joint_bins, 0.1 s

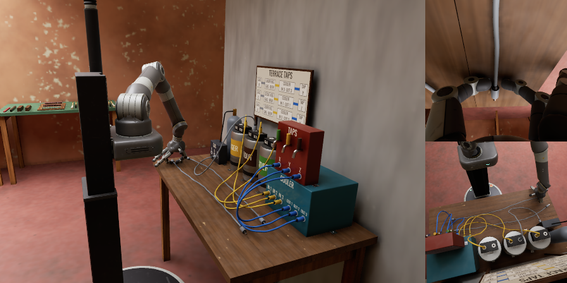R joints -65 66 -15 87 -114 -34 19, 391 537 5, -7 23 -97, -100 1 7, 18, tips 0 -22 157, 30 125 157, 0 20 160, -30 125 156. Torso joints 848. Base. Camera -150 -1258 696, 40 87 -28, 91 -41 2

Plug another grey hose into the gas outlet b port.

128 128 128 128 128 128 128 31 128 128 128 128 128 128 128 128 128 128 128 128 128 128 128 128
